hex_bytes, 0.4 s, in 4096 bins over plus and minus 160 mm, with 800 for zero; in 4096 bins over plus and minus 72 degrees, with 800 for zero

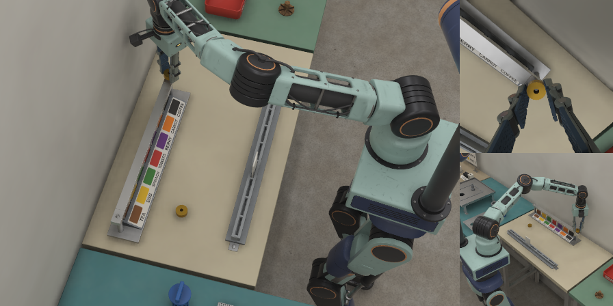R -114 1620 1237, 0 100 0, -65 0 76, 28. Base. Camera 2585, 2 85 52, 100 -3 0

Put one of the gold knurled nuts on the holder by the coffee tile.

8008008008007FB804B8C800800800
